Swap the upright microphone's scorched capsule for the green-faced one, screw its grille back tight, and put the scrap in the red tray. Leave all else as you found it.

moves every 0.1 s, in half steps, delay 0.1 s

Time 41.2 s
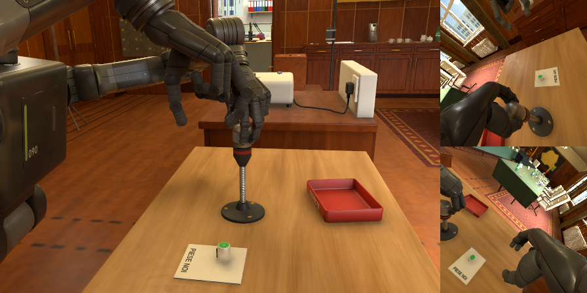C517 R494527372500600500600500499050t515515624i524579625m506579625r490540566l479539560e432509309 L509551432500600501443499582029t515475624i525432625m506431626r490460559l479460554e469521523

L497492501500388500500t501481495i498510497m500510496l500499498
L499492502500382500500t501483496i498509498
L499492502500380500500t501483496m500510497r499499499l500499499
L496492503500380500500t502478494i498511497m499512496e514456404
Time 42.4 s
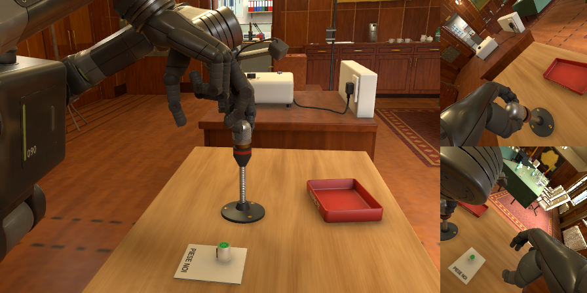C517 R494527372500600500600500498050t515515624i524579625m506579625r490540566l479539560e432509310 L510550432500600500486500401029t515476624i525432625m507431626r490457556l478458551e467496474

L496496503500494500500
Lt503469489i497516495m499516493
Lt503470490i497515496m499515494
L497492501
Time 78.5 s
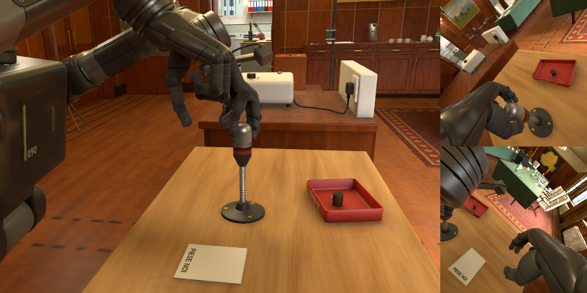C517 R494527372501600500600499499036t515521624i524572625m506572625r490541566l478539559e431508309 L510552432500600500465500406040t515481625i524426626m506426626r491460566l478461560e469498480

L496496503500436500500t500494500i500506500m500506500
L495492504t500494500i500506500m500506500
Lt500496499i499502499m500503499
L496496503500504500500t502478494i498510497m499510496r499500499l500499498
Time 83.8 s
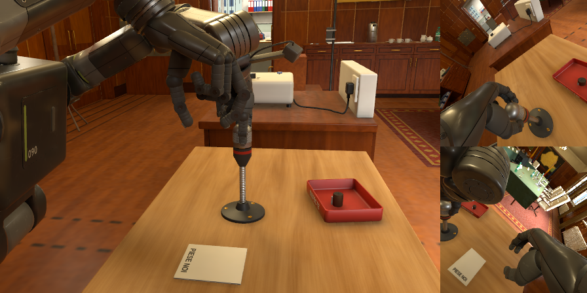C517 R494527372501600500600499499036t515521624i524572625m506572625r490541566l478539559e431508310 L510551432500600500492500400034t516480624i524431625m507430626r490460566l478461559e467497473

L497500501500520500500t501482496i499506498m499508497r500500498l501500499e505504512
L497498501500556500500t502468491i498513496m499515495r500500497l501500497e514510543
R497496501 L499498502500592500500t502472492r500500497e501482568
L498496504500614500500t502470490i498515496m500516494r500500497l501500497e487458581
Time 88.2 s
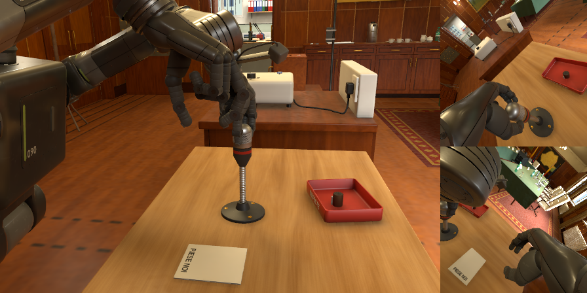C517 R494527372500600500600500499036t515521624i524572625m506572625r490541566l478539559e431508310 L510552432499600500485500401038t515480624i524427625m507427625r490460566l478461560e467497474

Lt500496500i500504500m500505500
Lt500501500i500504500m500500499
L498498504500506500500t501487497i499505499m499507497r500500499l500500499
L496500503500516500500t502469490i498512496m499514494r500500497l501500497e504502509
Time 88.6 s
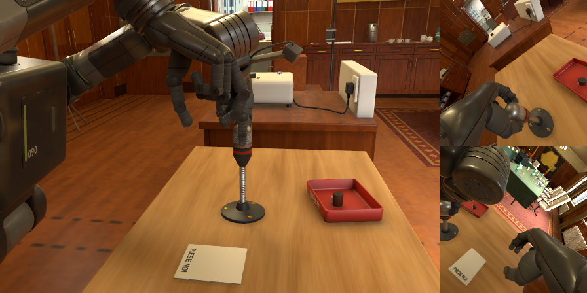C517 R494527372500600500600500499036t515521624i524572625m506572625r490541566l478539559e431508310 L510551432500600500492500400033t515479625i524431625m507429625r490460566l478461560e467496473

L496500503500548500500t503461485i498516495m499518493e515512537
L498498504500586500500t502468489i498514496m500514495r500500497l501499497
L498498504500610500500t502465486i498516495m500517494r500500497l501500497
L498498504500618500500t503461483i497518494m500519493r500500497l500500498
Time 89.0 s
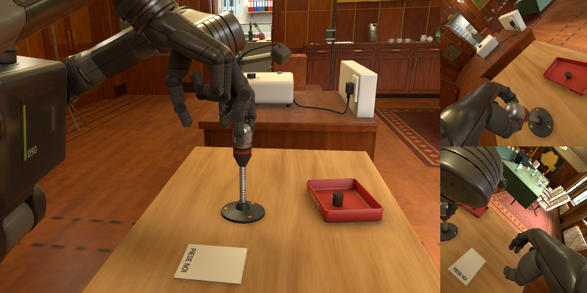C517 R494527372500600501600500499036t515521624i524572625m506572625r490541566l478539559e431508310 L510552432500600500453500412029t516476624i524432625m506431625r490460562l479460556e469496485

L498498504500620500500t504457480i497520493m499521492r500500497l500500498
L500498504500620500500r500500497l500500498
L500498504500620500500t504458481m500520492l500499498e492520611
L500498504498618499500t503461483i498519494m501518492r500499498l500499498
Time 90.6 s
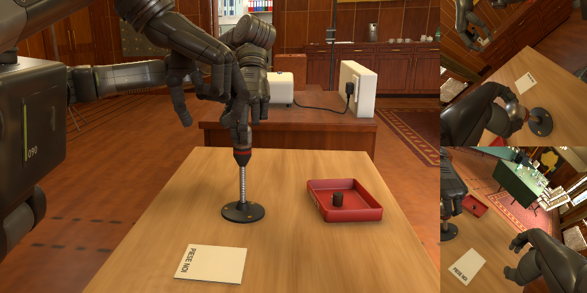C517 R494527372500600500600500499036t515521624i524572625m506572625r490541566l478539559e431508309 L510552432500600500525500597031t516476624i524431625m506430625r490457556l478458551e474527512

Lt499501500i500498500m500498500
Lt499502500i500498500m500498500
L499498502t499503500i500497500m500497500
hold
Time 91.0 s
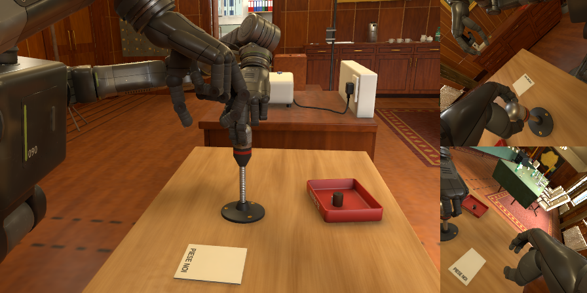C517 R494527372500600500600500499036t515521624i524572625m506572625r490541566l478539559e431508309 L510552432500600500527500596037t516479624i524427625m506427626r490457556l478458551e474527512

L497498501500480500500t500502500i500499500m500499500r500501502l500501503
L499498502500438500500i500501500r500503504e484488548
L498496504500404500500i500501500r500501504l501502506
L495496504498392499500t499500500r500502504l500501504
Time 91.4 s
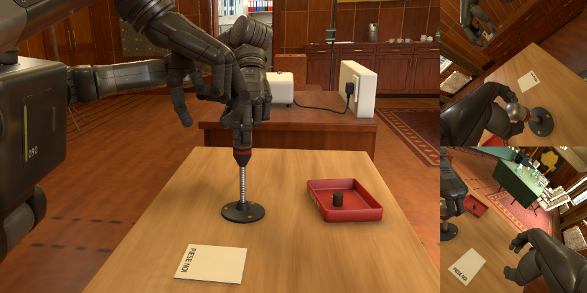C517 R494527372500600500600500499036t515521624i524572625m506572625r490541566l478539559e431508309 L510552432500600501491499600039t516481624i524427625m506426626r490459559l478460554e471525519

L495496502498394499500i500499500r500501506l500500503
L497498501498396499500l500500502
L498498499500398500500t500499500r500500502
L498498499500396500500r500500501l501500501
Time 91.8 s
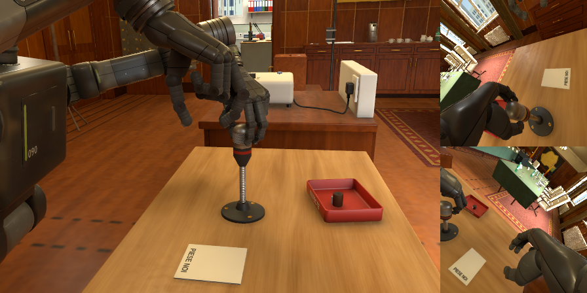C517 R494527372500600500600500499036t515521624i524572625m506572625r490541566l478539559e431508309 L510552432500600501428499569040t515481624i524426625m506426626r490460565l478460558e468516523

L498498499498390499500r500500501l501500501
L499498502498384499500
L499498502500380500500
L499496502500380500500l500501501e514464395
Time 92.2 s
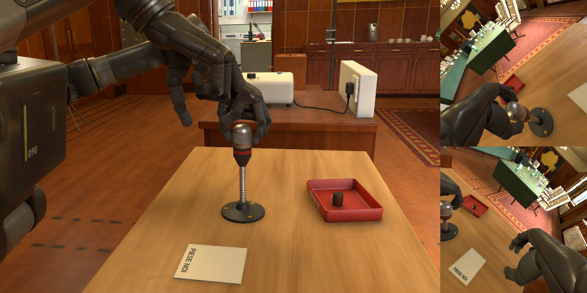C517 R494527372500600500600500499036t515521624i524572625m506572625r490541566l478539559e431508309 L510552432500600500400500498039t515480624i524426625m506426626r490460566l479460559e471508511

Re500500500 L497496501500380500500e504454389
L497498501502378501500e487434378
L496498503502378501500e480442379
L499494502500378500500
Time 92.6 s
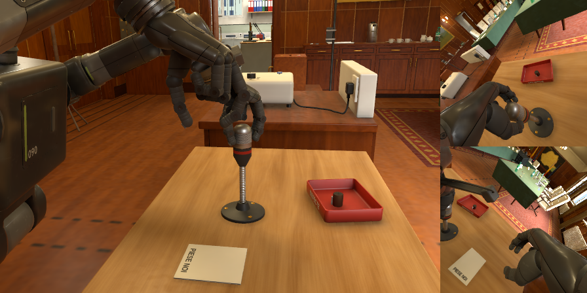C517 R494527372500600500600500499036t515521624i524572625m506572625r490541566l478539559e431508309 L510552432500600500434500425039t515480624i524426625m506426626r490460566l479461560e469497488

L496498503500378500500e492506399
L496500503500404500500t500495500i499505500m501505500e485498420
L497498501500450500500
Lt500499500i500505500m500506500
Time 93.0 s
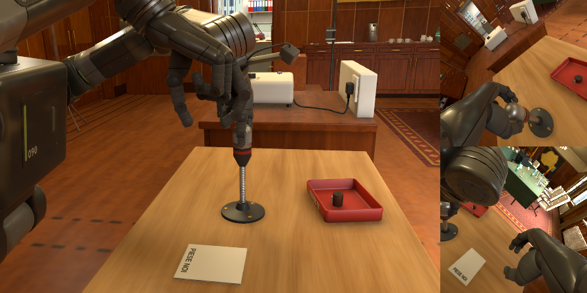C517 R494527372500600500600500499036t515521624i524572625m506572625r490541566l478539559e431508310 L510552432500600500492500400034t515478625i524429625m507429626r490460566l479461560e467497473

L498498504500500500500t500499500i501500500m500501499
L498498504500506500500t502482496i499508498m499509497r500500499l500499499
L497498501500512500500t504465488i498516496m499516494r500500497l501500497
L498498504500536500500t505455479i497521493m499521491l501500497e510508528
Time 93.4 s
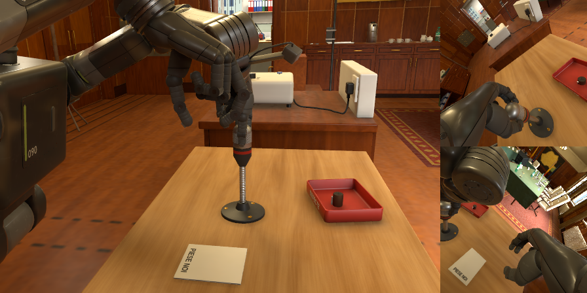C517 R494527372500600500600500499036t515521624i524572625m506572625r490541566l478539559e431508310 L510552432500600500489500401030t515476624i524431625m506431625r490460565l479461558e467497474

L498498504500574500500i497521493r500500497l501499497e514508559
L500498504498604499500t505456479i497523492m500522490r500500497l501499497
L500498504498616499500t504457480r500500497
L500498504500618500500t504460482i497521493m500521491r500500497l500500498
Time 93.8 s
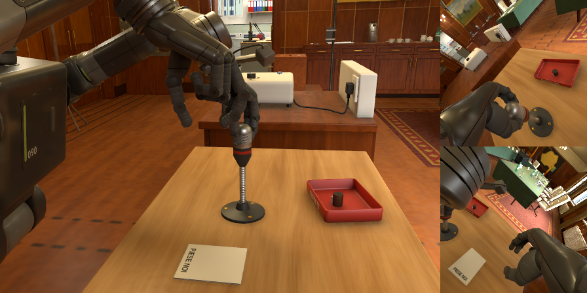C517 R494527372500600500600500499036t515521624i524572625m506572625r490541566l478539559e431508310 L510552432500600500433500426029t515475624i525432625m507431625r490460561l479460555e469496489

L500498504500618500500t503465486i497517495m499517493r500499497l500500498e493500605
L499498502500620500500t502470489i497514496m499515495l500500498
L498498504498620499500t501473492i498512497m499512496r500499498l500499498
L498498504498620499500t501476493i498511497m500511496e489540603
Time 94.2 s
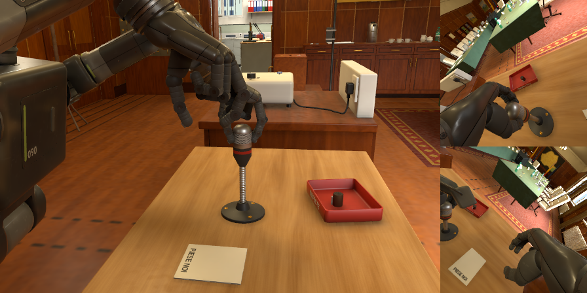C517 R494527372500600500600500499036t515521624i524572625m506572625r490541566l478539559e431508310 L510552432499600500400499498029t515476624i524432625m506431625r490459558l479460552e467499510

L498498504498616499500t500478494i499510498m500511497r499499499
L498498504500610500500t500478494m500510497r499499499l500499499
L498498504500606500500t501473491i498513496m499513495
L501498503498602499500t501469489i497516495m499516494r500498499
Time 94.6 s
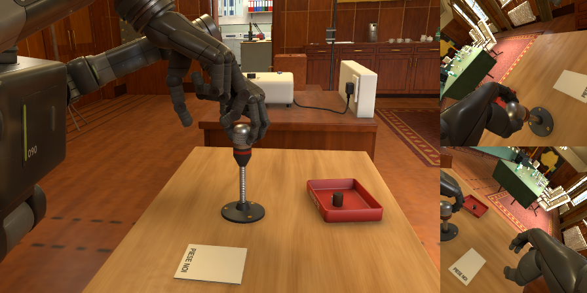C517 R494527372500600500600500499036t515521624i524572625m506572625r490541566l478539559e431508309 L509552432500600501427499568030t515476624i524431625m506431626r490458556l478458551e466509523

L501498503497598501500t502467488i497517495e517570502
L501498503497598501500t502464486i498518494m500518493e527588478
L501498503499604502500t502463485i498519494
L501498503500612500500t502465486i498517494m500517493
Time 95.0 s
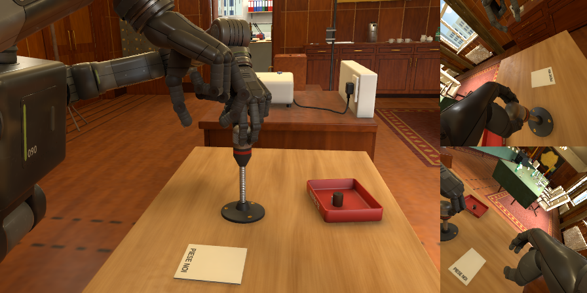C517 R494527372500600500600500499036t515521624i524572625m506572625r490541566l478539559e431508309 L510552432500600501487499599029t515475624i525432625m506431625r490457556l478458551e471524520

L499498502498590499500t500483495i498508498m500508497
L499498502497550501500t500501500i499500500m499500500
Lt500501500i499499500m500499500
Lt500501500i500499500m500499500
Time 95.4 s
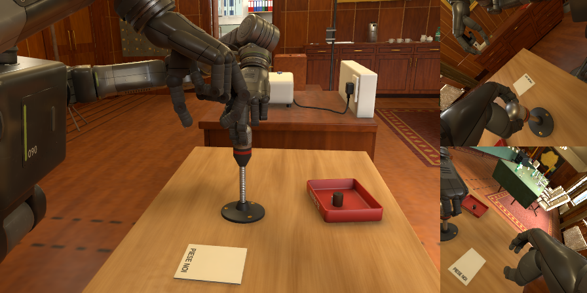C517 R494527372500600500600500499036t515521624i524572625m506572625r490541566l478539559e431508309 L510552432500600500527500596033t516478624i524430625m505430626r490457556l478458551e474527512

Lt499502500i500499500m500498500
Lt499503500i500497500m500497500
Lt499504500i500496500m500496500
L497498501500490500500m500498500
L497496501501452498500t500501500i499500500r500502503l500502504
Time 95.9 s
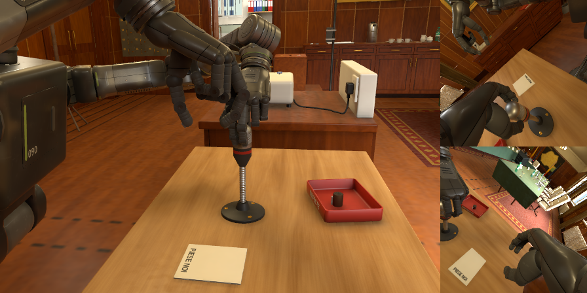C517 R494527372500600500600500499036t515521624i524572625m506572625r490541566l478539559e431508309 L510552432500600500526500596040t515481624i524426625m506426626r490457556l478458551e474527512

L498496504501412498500t500499500r500501503l500501503
L495496504500394500500m501501500r500502506l501502506e474468563
L496498503497394501500r500501504l501501504
L497498501498396499500l500500503
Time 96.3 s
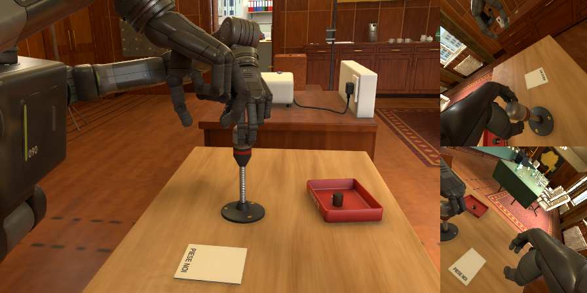C517 R494527372500600500600500499036t515521624i524572625m506572625r490541566l478539559e431508309 L510552433500600501470499595039t515481624i524426625m506426626r490459561l479461556e469521523

L498498499498396499500r500500502l500500502
L498498499500396500500r500500502
L498496499500394500500r500500502
L497496501498386499500r500500502l501500501
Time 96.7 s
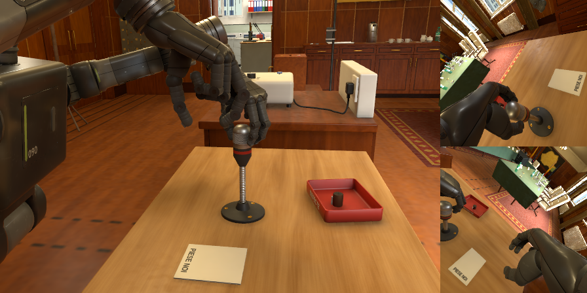C517 R494527372500600500600500499036t515521624i524572625m506572625r490541566l478539559e431508309 L510552432500600501415499552039t515481624i523426625m506426626r490459564l478461558e469512520

L499498502498382499500
L499498502500380500500
L497498501502378501500e512464387
L496498500502378501500r500501501e492440381
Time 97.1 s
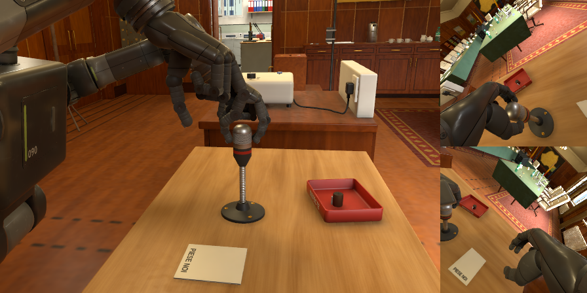C517 R494527372500600500600500499036t515521624i524572625m506572625r490541566l478539559e431508309 L510552432500600500403500474039t515481624i523426625m506426626r490459565l479461559e472505502

L497496501500376500500e479432381
L499494502500378500500
L498498504500378500500e491500396
L496502503502392501500t500496500i500504500m500505500e485500408
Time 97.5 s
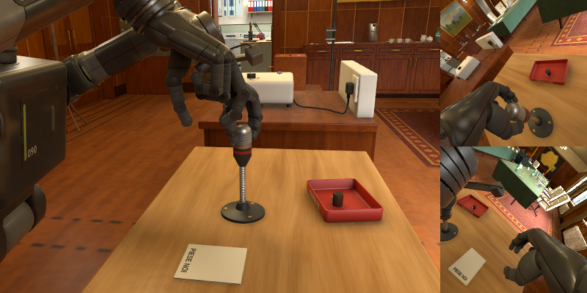C517 R494527372500600500600500499036t515521624i524572625m506572625r490541566l478539559e431508309 L510552432500600500455500411039t515481624i523426625m506426626r490460566l479461559e469498480

L497498501500436500500t500495500i500505500m500506500
Lt500495500i500505500m500506500
Lt500498500i500501500m500503499
L498498504500504500500t501481495i499510498m499511496r500499498l500500499
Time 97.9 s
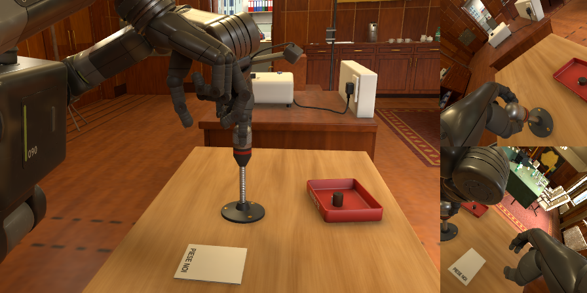C517 R494527372500600500600500499036t515521624i524572625m506572625r490541566l478539559e431508310 L510552432500600500493500400033t515478625i524430626m507430626r490460566l479461559e467497473

L497498501500510500500t503464487i498517495m499518492r500500497l500500497
L496498503500526500500t505456480i497521493m499522490r500500497e504500518
L496498503500562500500t503464486i498517494m499518492r500500497l501500497e511504549
L498496504500596500500t502468488i498516495m499517493r500500497e498476569
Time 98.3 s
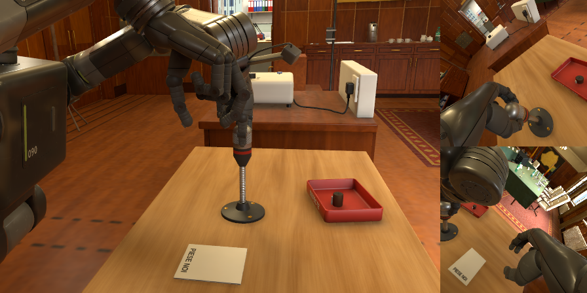C517 R494527372500600501600500499036t515521624i524572625m506572625r490541566l478539559e431508309 L510552432500600500480500402029t517475624i523431625m506431625r490460563l479461557e468497478

L498496504498610499500t501467488r500500497l501499498e486458578
L498498504500614500500t501466487i498517495m500518493r500500497l500500498
L498498504500614500500t501464485m500518492l500500498
L498498504500614500500t501466487i498516495m500517493r500499497l500500498
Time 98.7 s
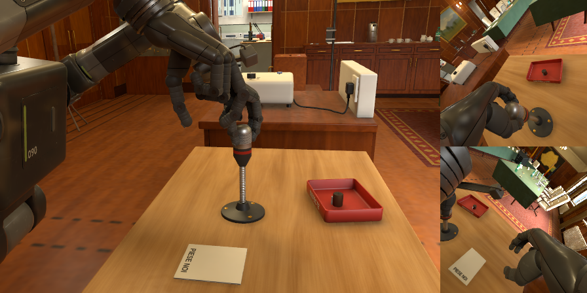C517 R494527372500600500600500499036t515521624i524572625m506572625r490541566l478539559e431508310 L510552432499600500419500442029t517476624i524432625m505431625r490460560l479460554e466492495

L498498504498614499500t500468488i498515495l500499498
L500496504498616499500t500469489m500516494
L500498504498614499500t500470489i498514496r499499499l500499499e493546596
L500498504500612500500l500499499
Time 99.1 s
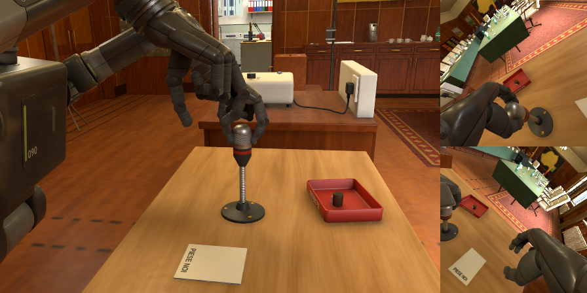C517 R494527372500600500600500499036t515521624i524572625m506572625r490541566l478539559e431508309 L510552432499600500401499517029t517476624i524432625m506431625r490459557l479459552e466499516

L500496504498606499500r500499499
L500498504498602499500r500499499
L500496504498596499500
L501496503498588499500
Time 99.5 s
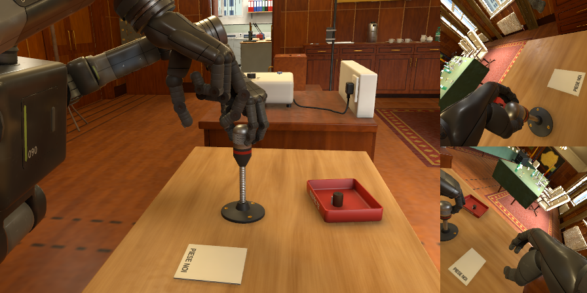C517 R494527372500600500600500499036t515521624i524572625m506572625r490541566l478539559e431508309 L509552432500600501438499578029t517476624i524432625m506431625r490458556l478459551e466511524

L501496503497576501500t499470490r500499500e518544487
L501496503497560501500
L499496502499536502500t496470489m501515494
L499496502500516500500
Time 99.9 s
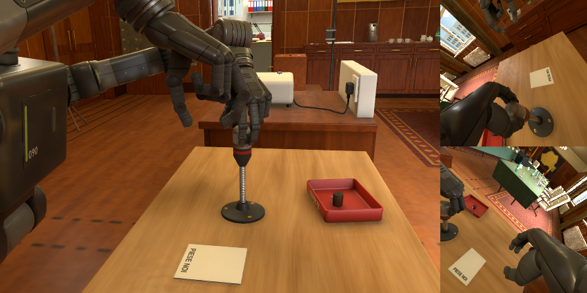C517 R494527372500600500600500499036t515521624i524572625m506572625r490541566l478539559e431508309 L510552432500600500480500598029t519476624i524431625m505432625r490457556l478458551e469518522

Lt495471489m500514494
hold
hold
L498496504500524500500t495469489i498516495
